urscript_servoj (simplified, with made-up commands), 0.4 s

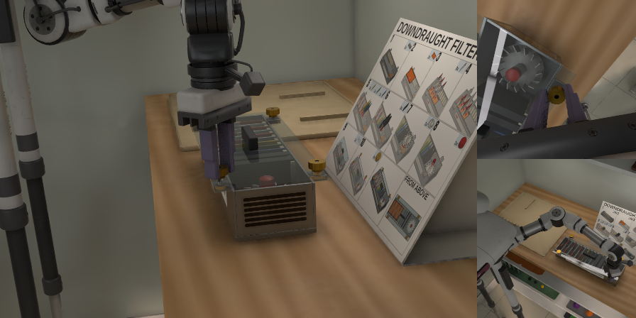R joints 28 102 99 75 76 84 -56, 495 -559 906, 0 -1 -100, -71 -70 0, 25. Torso joints 603. Base. Camera 393 -1544 1232, 12 94 -30, 99 -15 -6
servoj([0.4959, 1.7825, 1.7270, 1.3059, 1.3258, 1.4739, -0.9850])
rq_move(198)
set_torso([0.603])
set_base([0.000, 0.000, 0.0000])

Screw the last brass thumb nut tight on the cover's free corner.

servoj([0.4972, 1.7750, 1.7322, 1.3056, 1.3313, 1.4672, -0.9855])
rq_move(254)
